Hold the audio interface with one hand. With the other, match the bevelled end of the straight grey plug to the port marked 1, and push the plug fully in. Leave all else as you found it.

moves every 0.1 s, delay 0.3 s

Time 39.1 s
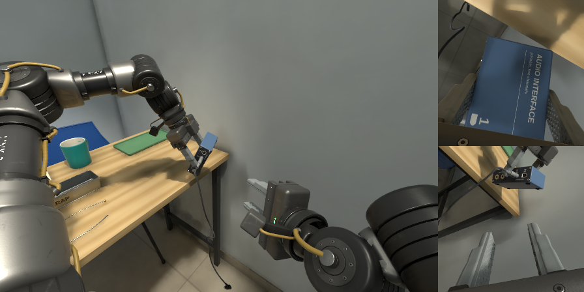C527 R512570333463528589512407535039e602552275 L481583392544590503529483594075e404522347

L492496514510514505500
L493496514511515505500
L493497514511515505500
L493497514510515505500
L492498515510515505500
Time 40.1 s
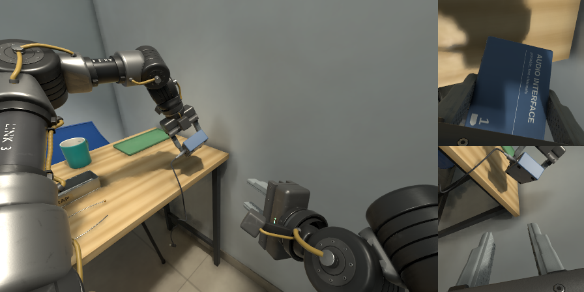C527 R512570333463528589512407535039e602552275 L473581408533593517576463553075e410514346

L491502518511515505500
L491503518511514505500e499505503
L491503518510514504500
L491503520510515504500
L490504520511515505500
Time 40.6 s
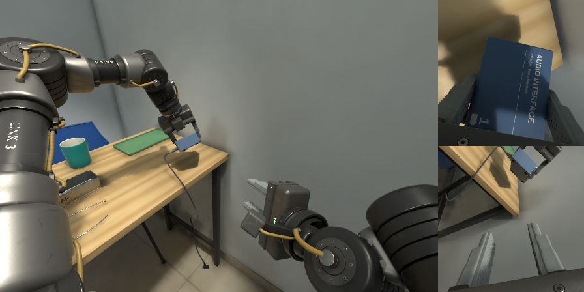C527 R512570333463528589512407535039e602552275 L468582417531591527590463522075e411514346

L490504520511515505500
L491504520510515505500
L491504521510515505500
L491504522511514504500
L490504522511514504500
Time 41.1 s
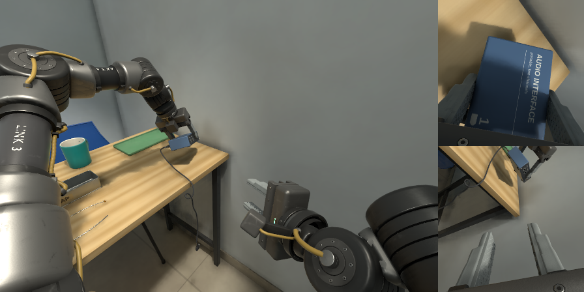C527 R512570333463528589512407535039e602552275 L463585428531588535595470490075e411517348

L489504522511515505500
L489504523511515505500
L491505522510514505500
L492507519510513504500
L494512515508511503500
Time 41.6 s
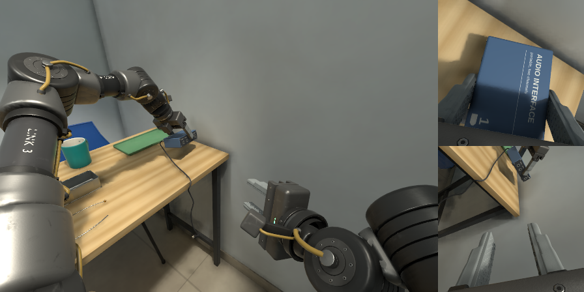C527 R512570333463528589512407535039e602552275 L458588440534584542590483461075e412520350

L495516511506508503500
L497519507504505502500
L498518504503504501500
L499513503502503501500
L499507502502502500500
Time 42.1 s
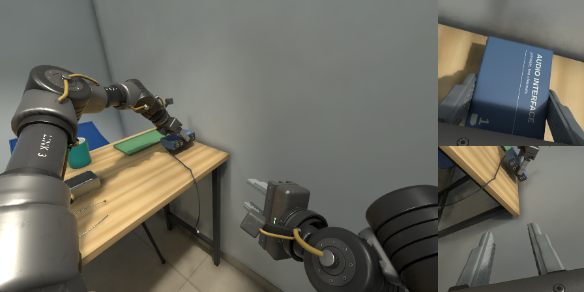C527 R512570333463528589512407535039e602552275 L455595449538580547580497440075e414526354

hold
hold
hold
hold
L499503500
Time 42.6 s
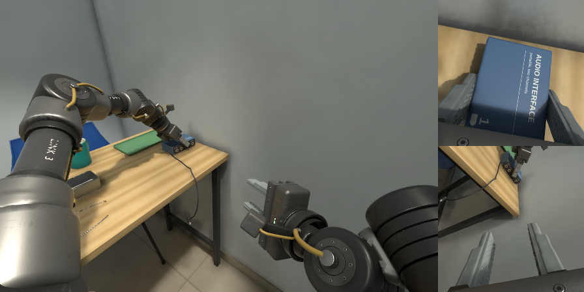C527 R512570333463528589512407535039e602552275 L454600451539579548577500437075e413530356

R499500501
L499503500500500500500
hold
hold
hold
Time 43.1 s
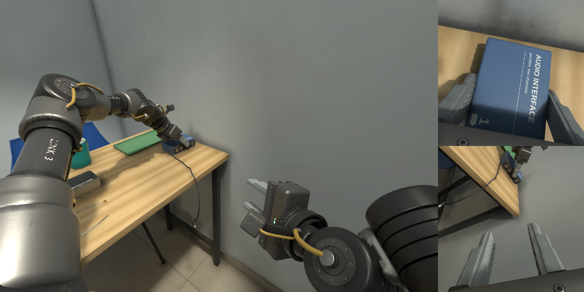C527 R512570333463528589512407535039e602552275 L454600451539579548577500437075e413530355

hold
hold
hold
L499503500500500500521
hold
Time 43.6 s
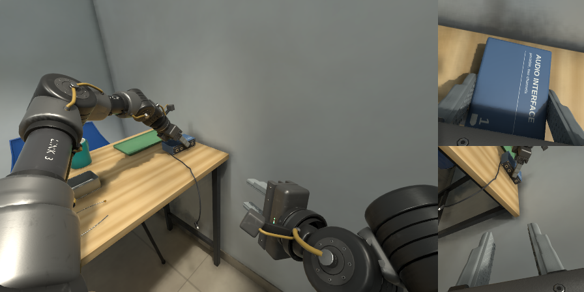C527 R512570333463528589512407535039e602552275 L454600451539579548577500437075e414530355

hold
hold
L499502500
R500500500
L500498499
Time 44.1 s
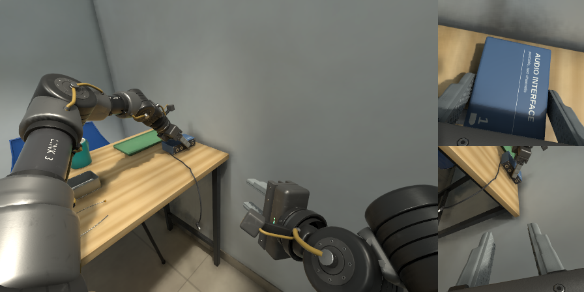C527 R512570333463528589512407535039e602552275 L454600451539579548577501437089e414530355

L499494498
L497488495
L493476491
L491467488
L490463487
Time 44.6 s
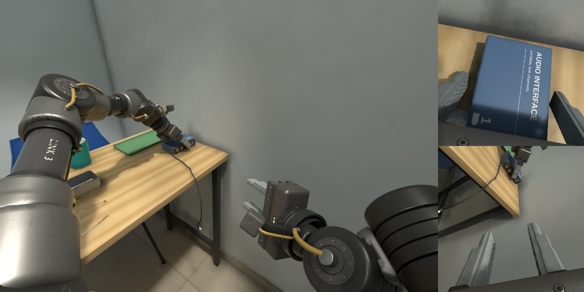C527 R512570333463528589512407535039e602552275 L454600451539579548577500437096e413530355

L491467488
L493475492
L496484495
L498493497
hold
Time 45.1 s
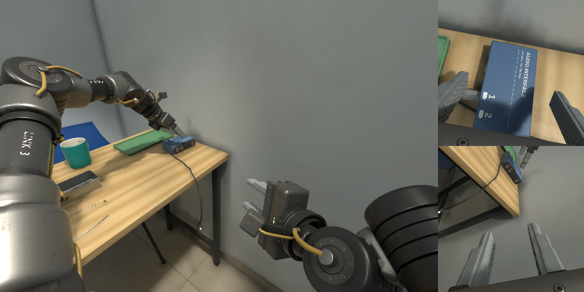C527 R512570333463528589512407535039e602552275 L449585445539578548577500437096e407521349

hold
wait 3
R501500499
hold
hold
hold
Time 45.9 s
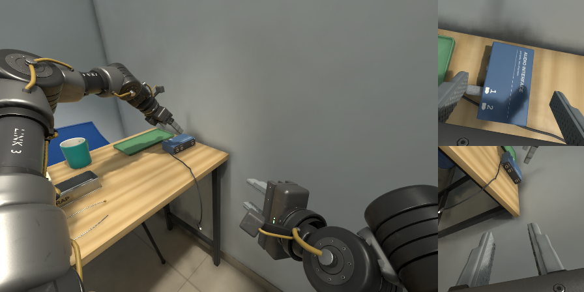C527 R512570333463528589512407535039e602552275 L448581444539579548577500437096e406518347

L501500497499498500500e497503500
L504502492499495500493e495501498
L508505485497491500500
R500499499 L511506479496487500487
L513507474496483500500
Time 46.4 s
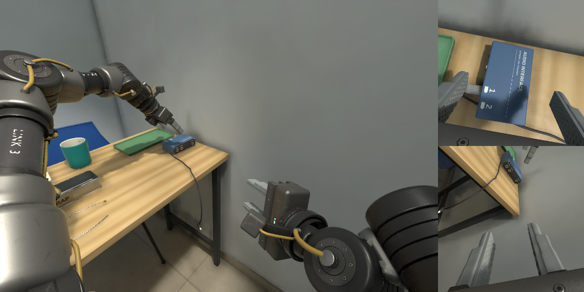C527 R512570333463528589512407535039e602552275 L449581443538579548579500438096e406519347

L514508471495482500494
L515508470495482501500
L516508471495482501494
L516508471495481500500
L515509471494481500494
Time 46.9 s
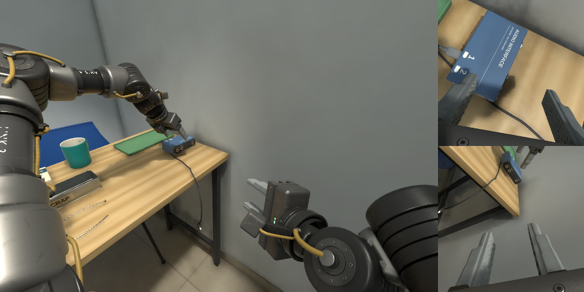C527 R512570333463528589512407535039e602552275 L455584431525582551592496462077e404516344

L515509470494482500500
L515509470495482501494
L515508470495481501500
L515508470494481500494
L515508470494482500500
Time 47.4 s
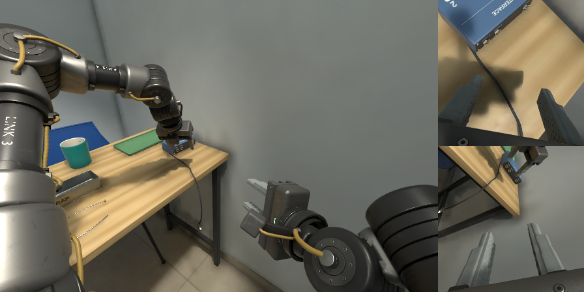C527 R512570333463528589512407535039e602552275 L463589415507587549600494495059e412509344

L515509470495482500494e527497506
L516511469495482500500e527500508
L516515469494482500495e528503509
L516518470495483500500e529505509
L516519472495484501500e528506508
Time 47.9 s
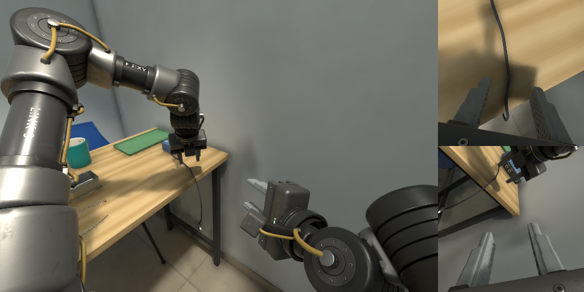C527 R512570333463528589512407535039e602552275 L472594398490591539594496533047e429504347

L512515480497489500500
L508510487498493500500
L503505493
L501501498499499500500
R500500500 L500500500
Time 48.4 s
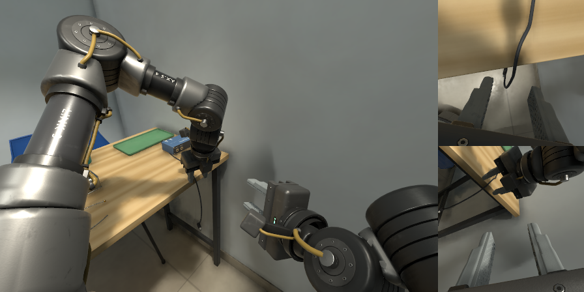C527 R512570333463528589512407535039e602551275 L479602385481594530584499554042e441506350

hold
L500501500500500500484
L501505501
L501512503
L501521505
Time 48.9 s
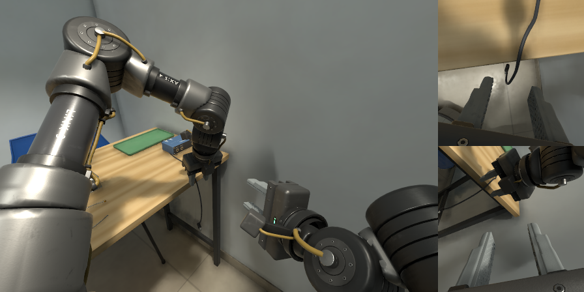C527 R512570333463528589512407535039e602552275 L479603385481594529584500555042e442506350

L501528507
L499529508
L498527507
L497520505
L497513504
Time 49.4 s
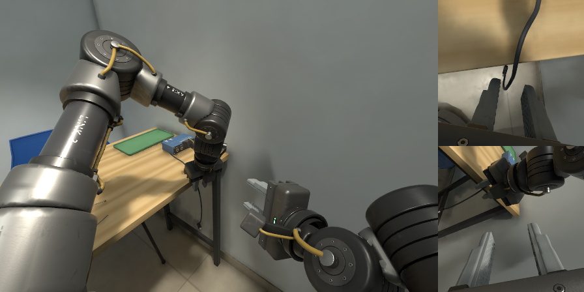C527 R512570333463528589512407535039e602552275 L479613387481594529583500555026e444511353

hold
L500501500
hold
L500500500500500500474
hold
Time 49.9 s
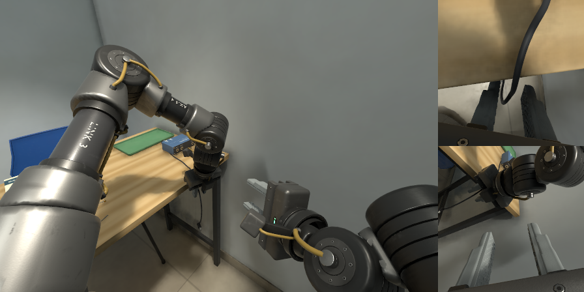C527 R512570333463528589512407535039e602552275 L478620390481594529583500555026e445517357

hold
hold
hold
hold
hold
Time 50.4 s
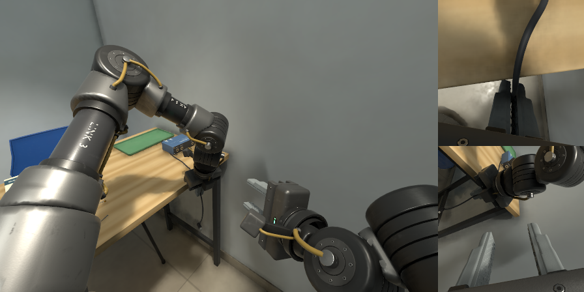C527 R512570333463528589512407535039e602552275 L478621390481594529583500555003e445517357

hold
L501495499
L501489497
L502479495
L502471493
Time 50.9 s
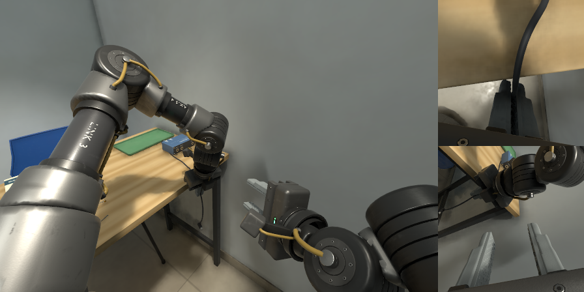C527 R512570333463528589512407535039e602552275 L478620390481594529583500555003e445517357

L501464494500501500500
L497459495500503501500e487479486
L492456498500504501500
L487455501501505501500
L481457503501506501500
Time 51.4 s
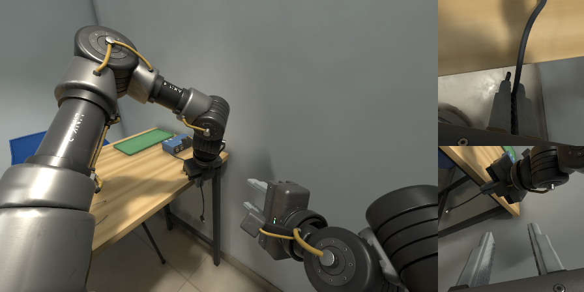C527 R512570333463528589512407535039e602552275 L478604387482594529585500553003e441507351

L476459504502507501500
L469463505502508501500
L465467506503508502500
L463469507503507502500e467488477
L462470507503506502500e468489475
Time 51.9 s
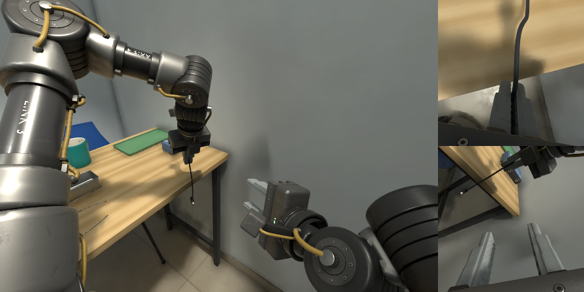C527 R512570333463528589512407535039e602552275 L469584388484593533590500544003e430499343

L462472507504505502500e470490474
L462475507504505502500e472492474
L462477507504505502500e472497477
L462477507505504502500e474498477
L462478508505503501500e478496475
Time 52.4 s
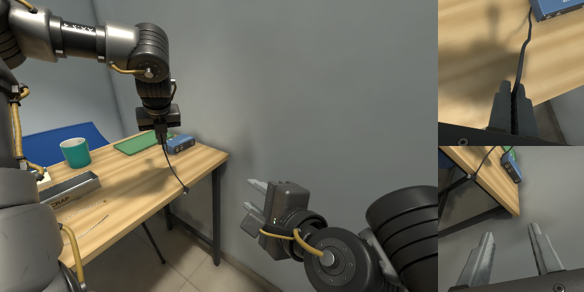C527 R512570333463528589512407535039e602552275 L450569392486591540594500533003e412494331

L463479507504503501500
L463480507504502501500
L463482507504502502500
L464484507504502502500
L465485507503501501500
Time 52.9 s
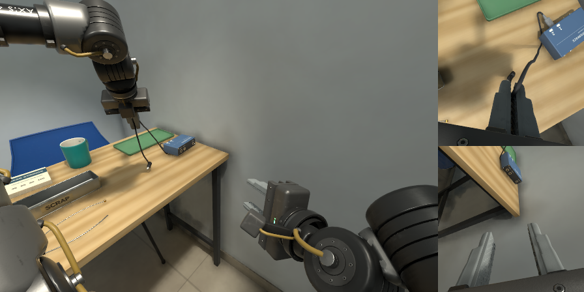C527 R512570333463528589512407535039e602552275 L429557396488587547597500526003e399493318

L466487508503500501500e491499486
L468489509503500501500e495496487
L471491509503500501500e494500491
L473493509503500501500
L472494510503500501500
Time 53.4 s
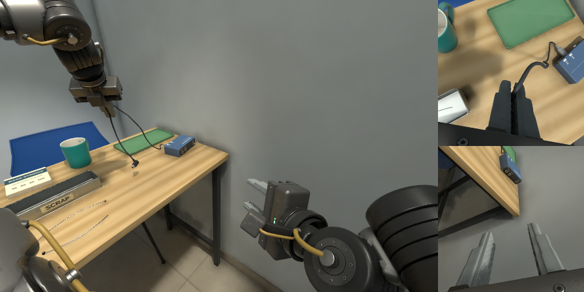C527 R512570333463528589512407535039e602552275 L411550400487584553597500524003e390495311

L473493510
L475493509502500501500
L478494507502500501500
L487497503502500501500
L497499498501501500500
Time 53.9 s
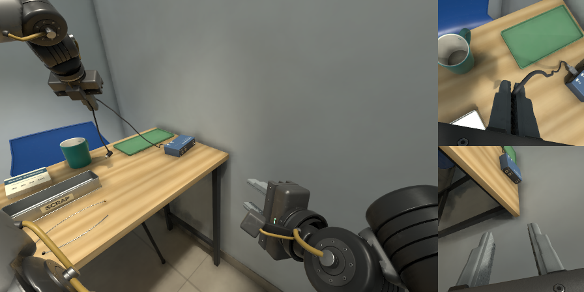C527 R512570333463528589512407535039e602552275 L396546405487582556597500523003e386497308

L511501492500502500500
L520503487499502500500
L525504485499502500500
L526504485498503499500
L526505485498503499500
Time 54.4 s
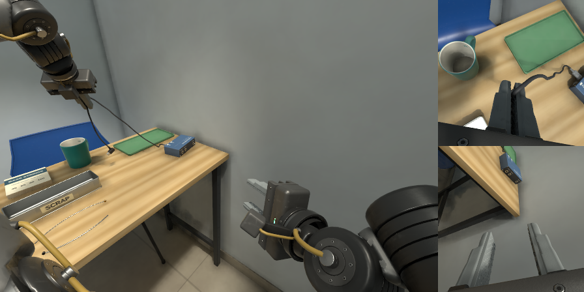C527 R512570333463528589512407535039e602552275 L394546404487581558598500521003e384498307

L525505485498503500500
L524504485
L521503487499502499500
L516503491499502499500
L510502495
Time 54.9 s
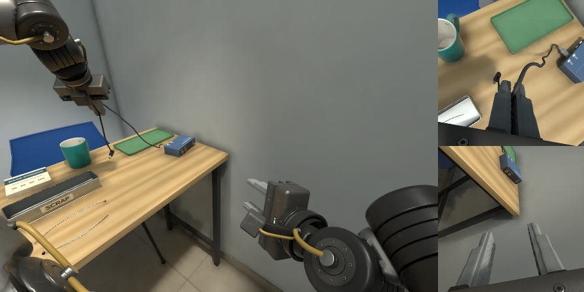C527 R512570333463528589512407535039e602552275 L408548396490582556599501517003e385496304

hold
L501500499
hold
hold
hold
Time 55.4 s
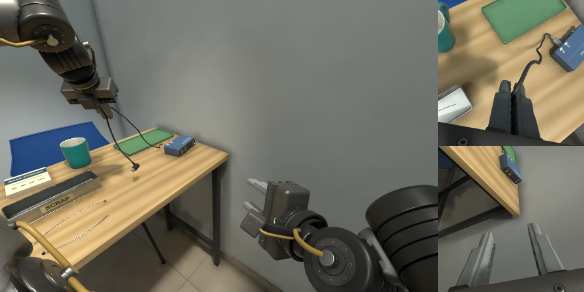C527 R512570333463528589512407535039e602552275 L414550393491583555599500515003e386495304

hold
hold
hold
hold
hold
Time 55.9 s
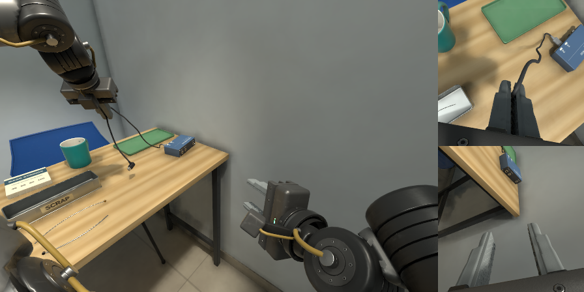C527 R512570333463528589512407535039e602552275 L414550393492583555599500515003e385495304

hold
hold
hold
hold
hold
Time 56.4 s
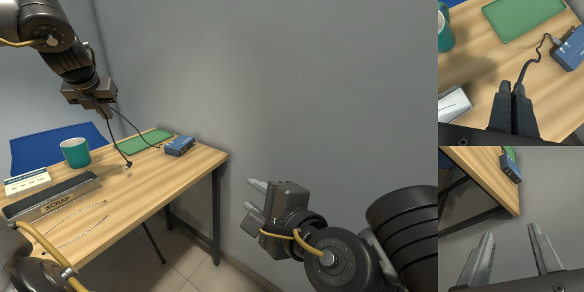C527 R512570333463528589512407535039e602552275 L414550393492583555599500515003e386495304

hold
hold
hold
hold
hold
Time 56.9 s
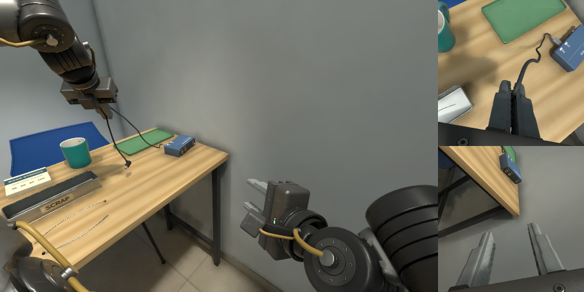C527 R512570333463528589512407535039e602552275 L414550393492583555599500515003e386495304

hold
hold
L500502498
L500505495
L499510491
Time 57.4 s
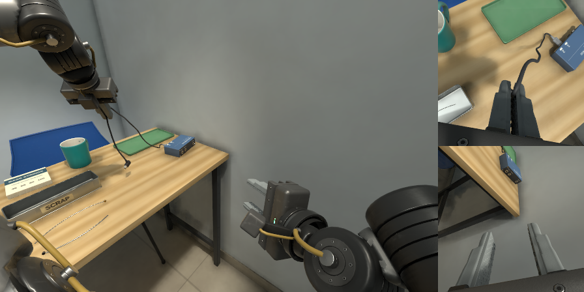C527 R512570333463528589512407535039e602552275 L414550393492583555599500515003e386495304

L499514489
L500516490
L502517494
L505516504500501500500
L509514515501501500500
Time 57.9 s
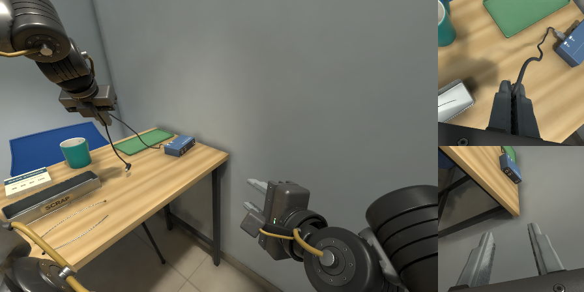C527 R512570333463528589512407535039e602552275 L413555389492583556599500515003e383498303

L512513524502501500500
L515514529502501500500
L516516528502501500500
L517519526503502500500
L518523522503502500500
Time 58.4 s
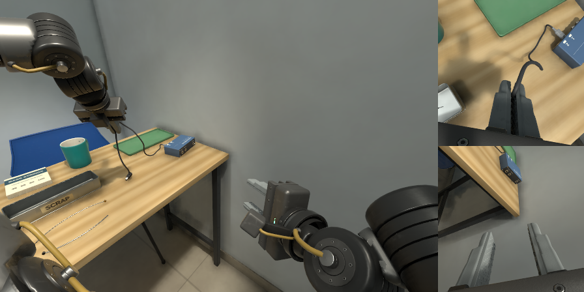C527 R512570333464528589512407535039e602552275 L417562396492582557599500514003e383501309

L519526519503502500500
L520527515503502500500
L521527510503502500500
L522528502503503500500
L522528496503503500500
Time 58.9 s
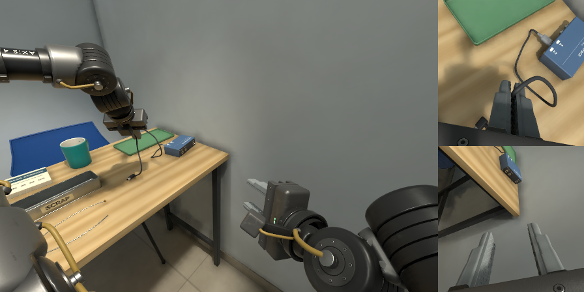C527 R512570333464528589512407535039e602552275 L427574408493580560599500511003e389505322

L522527492503502500500
L521525489503502500500
L519522486503502500500
L517519483502502500500
L515516482502503500500
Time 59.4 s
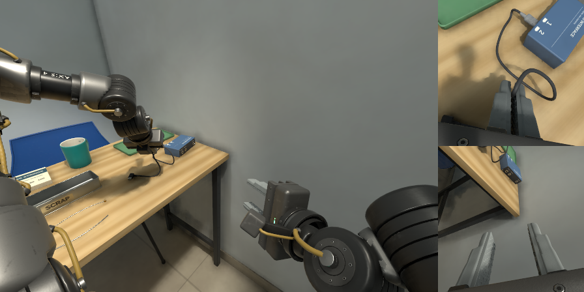C527 R512570333464528589512407535039e602552275 L438589408495576565600500507003e395509332

L513514484
L509511488501501500500
L506507493
L503503496500501500500
hold
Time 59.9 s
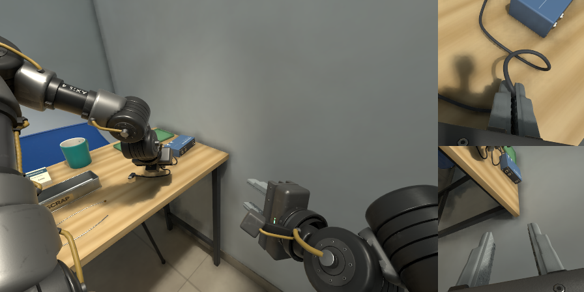C527 R512570333463528589512407535039e602552275 L446598399498573568600500503003e400510337

hold
hold
hold
hold
hold
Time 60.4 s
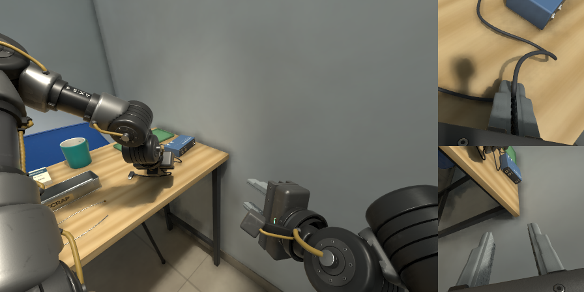C527 R512570333463528589512407535039e602552275 L447599398498573568600500503003e401510338

hold
L500500500500500500531
hold
hold
hold
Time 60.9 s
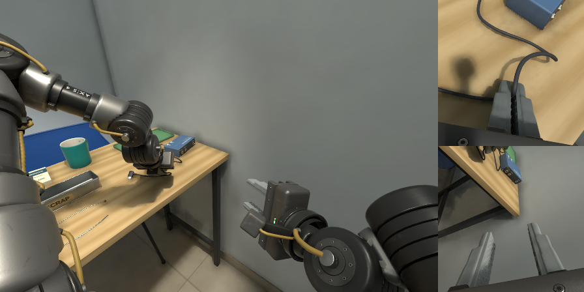C527 R512570333463528589512407535039e602552275 L447599398498573568600500503003e401510338

hold
hold
hold
hold
L500498500
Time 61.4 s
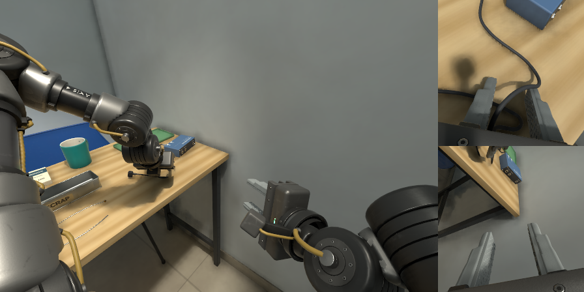C527 R512570333463528589512407535039e602552275 L447599398498573568600500503034e401510338

L500494498
L500487494500500500503
L500476488
L501466484500500500505
L501462483
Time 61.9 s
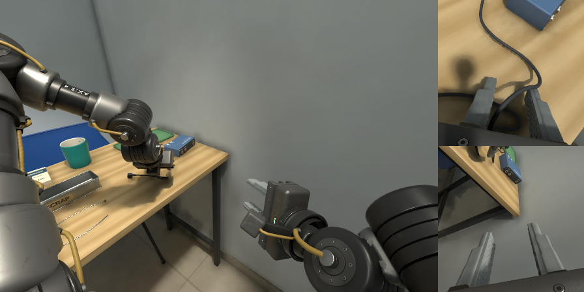C527 R512570333463528589512407535039e602552275 L447598397498573568600500503034e401509337

L501462483
L500472487
L500482492
L500492496
hold
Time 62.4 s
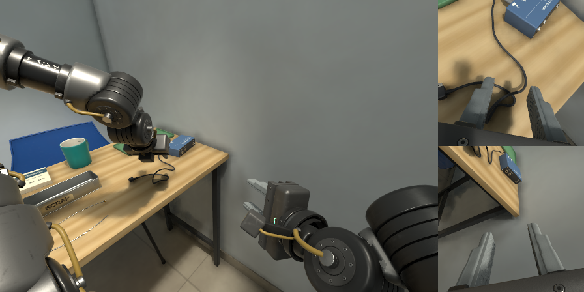C527 R512570333463528589512407535039e602552275 L448580390499573568600500502039e399499326

hold
hold
hold
hold
hold
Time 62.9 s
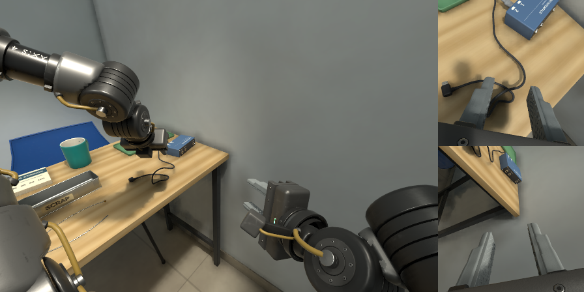C527 R512570333463528589512407535039e602552275 L448577388498573568600500503039e399496322

hold
hold
hold
hold
hold
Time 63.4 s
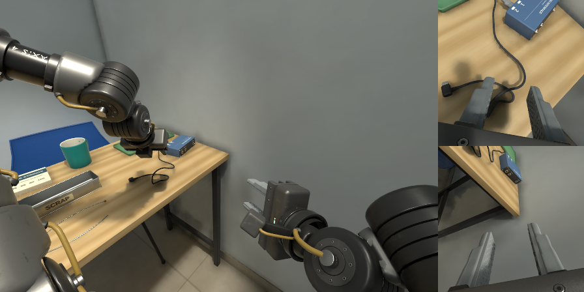C527 R512570333463528589512407535039e602552275 L448577388498573568600500503039e399496322

done
